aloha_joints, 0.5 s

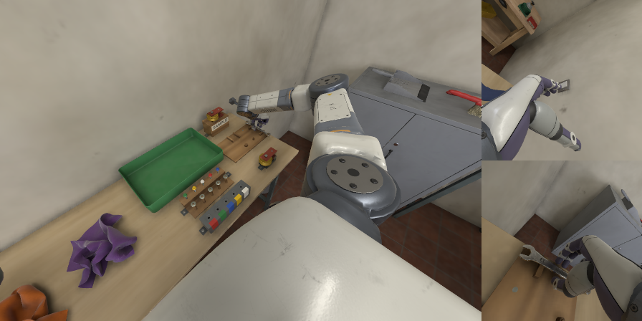R joints 81 69 -107 77 50 -76 114, 510 -630 30, 0 -7 -100, -1 -100 7, 24, tips 15 27 124, 23 66 125, 6 66 125, -10 40 66, -21 39 60. L joints 72 2 23 128 -37 -99 79, 468 480 592, 98 19 9, 16 -94 29, 96, tips 15 12 123, 21 -106 124, 4 -106 125, -13 -107 122, -28 -104 102. Torso joints 687. Base. Head -47 51. Camera 102 -56 593, 43 -47 -77, -73 -68 0
[1.263, 0.037, 0.396, 2.236, -0.650, -1.719, 1.372, 1.00, 0.015, 0.012, 0.123, 0.021, -0.106, 0.124, 0.004, -0.106, 0.125, -0.013, -0.107, 0.122, -0.028, -0.104, 0.102, 1.405, 1.199, -1.873, 1.350, 0.881, -1.325, 1.990, 0.25, 0.015, 0.027, 0.124, 0.023, 0.066, 0.125, 0.006, 0.066, 0.125, -0.010, 0.040, 0.066, -0.021, 0.039, 0.060, 0.687, 0.000, 0.000, 0.000, -0.824, 0.884]

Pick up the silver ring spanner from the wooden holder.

[1.262, 0.037, 0.396, 2.236, -0.650, -1.719, 1.372, 1.00, 0.015, 0.012, 0.123, 0.021, -0.106, 0.124, 0.004, -0.106, 0.125, -0.013, -0.107, 0.122, -0.028, -0.104, 0.102, 1.405, 1.199, -1.873, 1.349, 0.881, -1.325, 1.990, 0.10, 0.015, 0.034, 0.124, 0.023, 0.059, 0.125, 0.006, 0.057, 0.125, -0.010, 0.040, 0.066, -0.021, 0.039, 0.060, 0.687, 0.000, 0.000, 0.000, -0.824, 0.884]
